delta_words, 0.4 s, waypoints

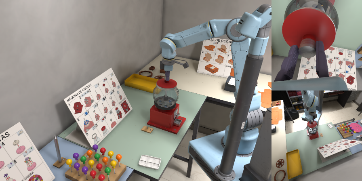R 171 617 1191, 1 100 0, -2 0 -100, 36. Base. Camera 918, 0 50 86, 100 0 0

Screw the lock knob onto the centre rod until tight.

R right 12 away 5 ccw 47 B500500500
